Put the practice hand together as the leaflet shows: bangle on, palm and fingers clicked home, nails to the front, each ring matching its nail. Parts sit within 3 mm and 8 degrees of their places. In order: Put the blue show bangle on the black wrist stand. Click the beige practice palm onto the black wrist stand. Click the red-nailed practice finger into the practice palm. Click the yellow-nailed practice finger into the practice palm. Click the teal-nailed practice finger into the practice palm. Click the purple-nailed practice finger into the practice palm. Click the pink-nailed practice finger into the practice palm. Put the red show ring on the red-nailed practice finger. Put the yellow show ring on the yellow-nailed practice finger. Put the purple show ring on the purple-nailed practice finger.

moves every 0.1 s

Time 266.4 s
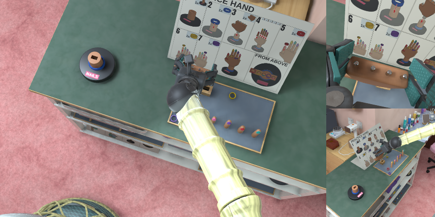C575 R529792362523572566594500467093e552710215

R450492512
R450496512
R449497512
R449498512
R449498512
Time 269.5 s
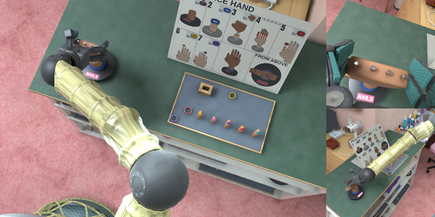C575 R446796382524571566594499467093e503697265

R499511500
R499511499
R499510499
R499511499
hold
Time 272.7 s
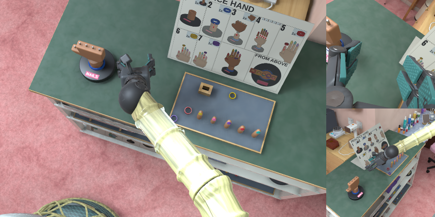C575 R487791362494571570600500508071e548708223

R545510478499488500495
R545510479499488500500
R545509479499488500494
R545509478499488500500
R544510478500488499494
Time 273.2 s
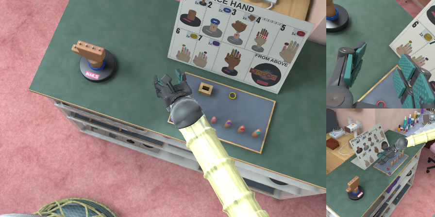C575 R509795350480572566596501529059e566729200

R544510478500487499500
R544510478499487500495
R545509478499488500500
R544509479500488499494
R544509479500487499500
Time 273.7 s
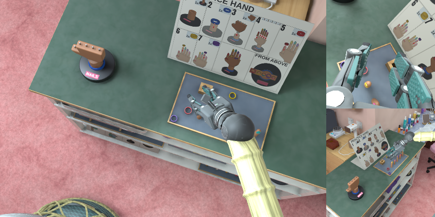C575 R534800338465572560586500551044e576752183

R544509478499488500494
R544510478499488500500
R543509479499488499496
R542509480499488499500
R537507482499489500500
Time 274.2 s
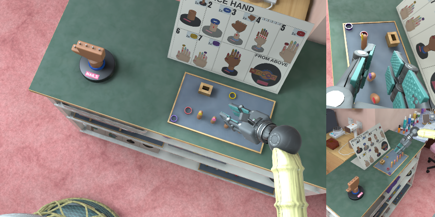C575 R561806324451572549570500571031e578763176

R528506486499492500497
R518504491500495499500
R507501497
R501499500
R499499501499500500500
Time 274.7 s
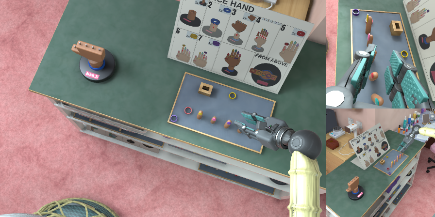C575 R570807320447572545564500577028e578766175

hold
R499501501
R499507501
R499516501
R500523501
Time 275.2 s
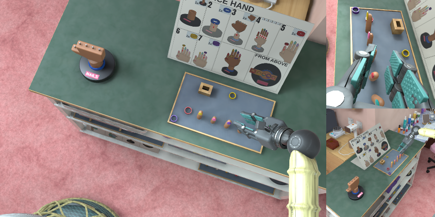C575 R570811320446572544564501577028e578766176

R500526500
R499522500
R499515500
R499508500
hold
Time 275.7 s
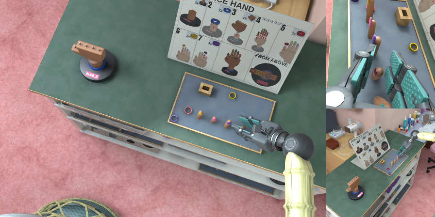C575 R570821320446572544564501577028e579769176

hold
R499499500500500499480
hold
hold
hold
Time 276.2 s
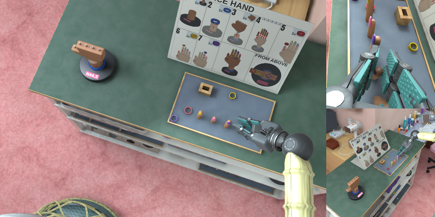C575 R570821320447572544564500577017e579769176

R499499500
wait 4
R498499500
hold
hold
R499499500
R499498500
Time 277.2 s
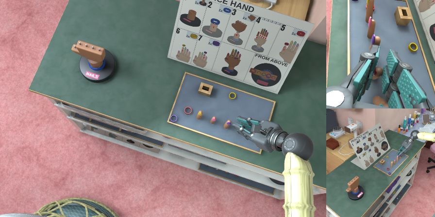C575 R570821320447572544564500577016e579769176

R499491500
R498483501
R495474505
R491467509
R482462514
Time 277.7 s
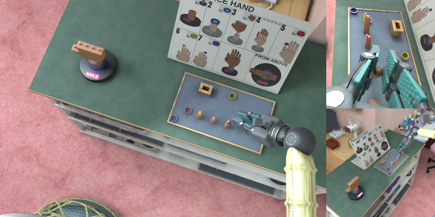C575 R568810322447572544564500577016e578766177

R472460518
R463465520
R457473521
R454479521501500501500
R452484520
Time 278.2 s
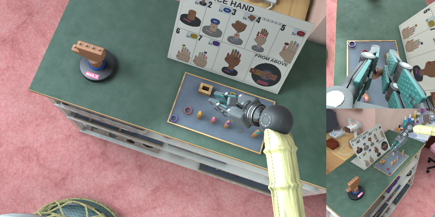C575 R545793334447572544564500577016e577756187

R451487520
R450488520
R450489520
R450489520
R450489520
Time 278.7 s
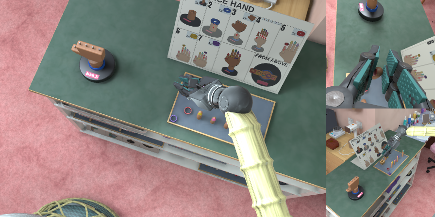C575 R518787345447572544564501577016e574747200

R450489520
R450489520
R450489520501499500500
R450490520
R451490519
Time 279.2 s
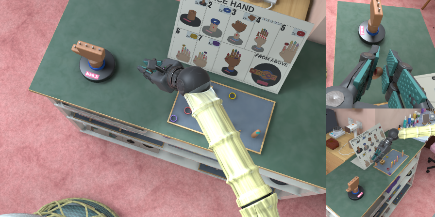C575 R493782355447572544563500577016e567738217

R450489519
R450489519e479478532
R450489520e476477532
R450489520e474479533
R451490520e474482532
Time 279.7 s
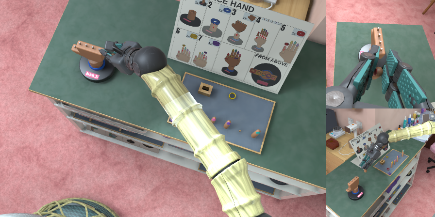C575 R463776367447573543563500577016e555726235

R451489520e472482532
R450492520e470483532
R450495521e468485532
R452503522e468489534
R457512523e470495533
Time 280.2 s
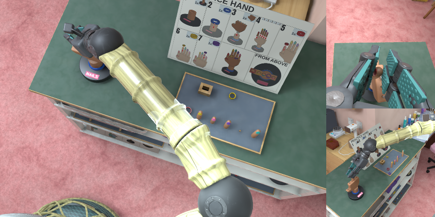C575 R436774379447573543563500577016e538717254

R469525521e478504530
R482533517e487510524
R495529511e495511515
R501521506e500509508
R501510502e501504503
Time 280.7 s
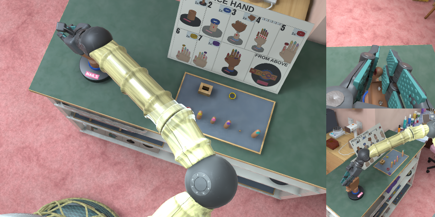C575 R430788386446572544564500577016e531721266

hold
hold
hold
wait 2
R501500500
hold
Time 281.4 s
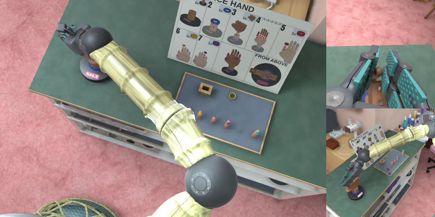C575 R430788386447572544564500577016e532721266

hold
hold
R499504500
R499507501
R500508501
R500507500
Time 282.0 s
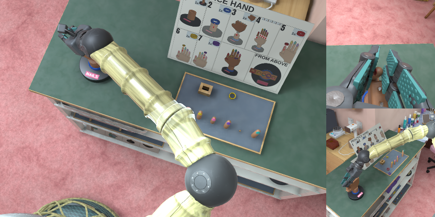C575 R430791387447572544564500577016e532723267

R500504500
hold
hold
hold
R499503499
R499507500
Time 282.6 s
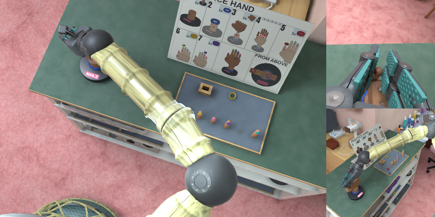C575 R430792386447572544564500577016e532723267

R499509500
R500510500
hold
R500509500498500501500
R500506500
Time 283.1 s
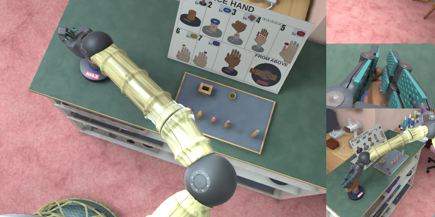C575 R430793386447572545563498577016e532723267

R500502500
R500500500
R500499500
hold
hold
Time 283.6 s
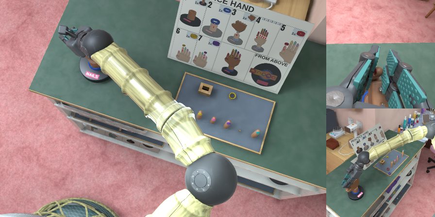C575 R430793387446572544563500577016e532724267

hold
R499503499
R499507499e498499501
R499510499
R500513500
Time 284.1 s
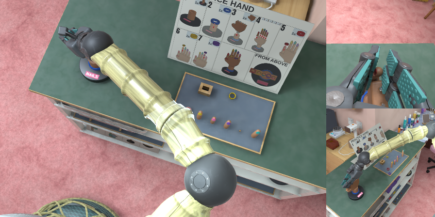C575 R430793386447572545563499578016e532723267

R500513500
hold
R500507500
R500502500
R500500500
R500499499
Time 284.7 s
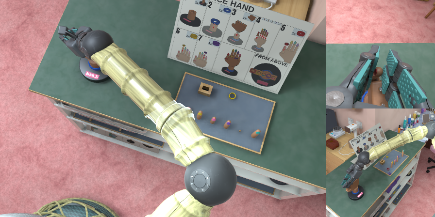C575 R430793387447572544563499578016e531723267

hold
R500498499
hold
hold
hold
R499503500
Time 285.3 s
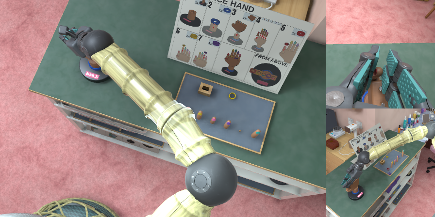C575 R430793387446572544563500577016e532723267

R499506500
R499509499
R500511499
R500514499
R500517500
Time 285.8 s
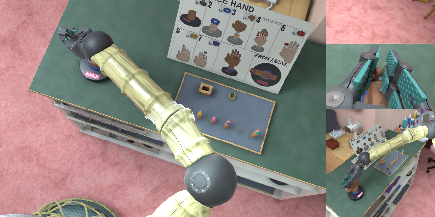C575 R430793386447572545563498578016e532723267

hold
R499516500
R499509500
R499503500
R500500500
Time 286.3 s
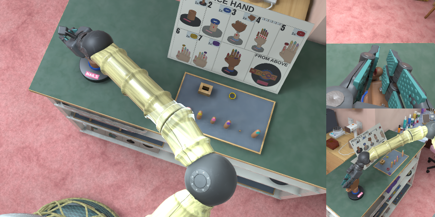C575 R430793387447572544563499577016e532723267

R500499499
R500498499
Re499498499
hold
hold
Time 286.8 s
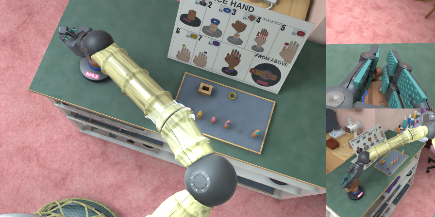C575 R430793386446572544563500577016e532723267

hold
hold
R499500500500500500511
hold
R500500500
hold
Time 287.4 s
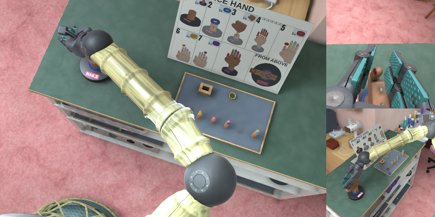C575 R429793386447572544563500577027e531723267

R500500500500499500500
R500500500500495500500
R500501500499490500500
R500502500499486500500
R499501500500485500500
